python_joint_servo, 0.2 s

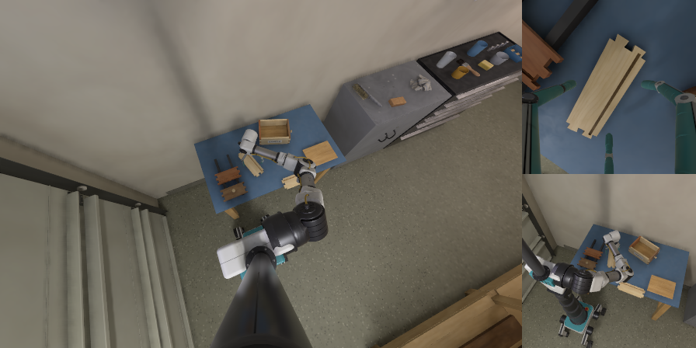R joints 43 31 -60 87 51 -89 121, 580 -181 52, 0 1 -100, 27 -96 -1, 135, tips 0 -74 199, 63 37 200, -64 37 199. Torso joints 525. Base. Camera 29 -27 1224, 33 -14 -93, -38 -92 0
arm.servo_j([0.746, 0.534, -1.052, 1.524, 0.891, -1.550, 2.104])
arm.gripper.move(0.135)
arm.move_thumb(0.000, -0.074, 0.199)
arm.move_index(0.063, 0.037, 0.200)
arm.move_middle(-0.064, 0.037, 0.199)
torso.move(0.525)
base.move(0.000, 0.000, 0.000)

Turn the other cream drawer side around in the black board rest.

arm.servo_j([0.746, 0.525, -1.058, 1.508, 0.878, -1.542, 2.102])
arm.gripper.move(0.136)
arm.move_index(0.064, 0.037, 0.200)
arm.move_middle(-0.064, 0.038, 0.199)
